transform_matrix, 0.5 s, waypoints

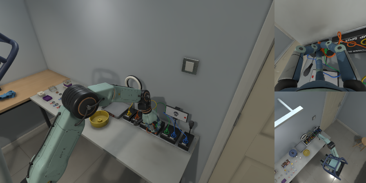R 547 -160 119, 13 -32 -94, 86 50 -5, 4, tips 0 -7 144, 11 2 145, -12 3 144. Base. Camera -42 -449 818, 68 49 -54, 58 -82 -1
matrix: -0.485 0.865 0.132 0.547 0.805 0.500 -0.320 -0.160 -0.343 -0.049 -0.938 0.119; gripper: 0.004; thumb: 0.000 -0.007 0.144; index: 0.011 0.002 0.145; middle: -0.012 0.003 0.144
base: 0.000 0.000 0.000

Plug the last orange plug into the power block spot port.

matrix: -0.095 0.875 0.475 0.599 0.979 0.168 -0.112 -0.098 -0.178 0.455 -0.873 0.130; gripper: 0.000; thumb: 0.000 0.003 0.138; index: -0.008 -0.005 0.134; middle: 0.007 -0.003 0.133
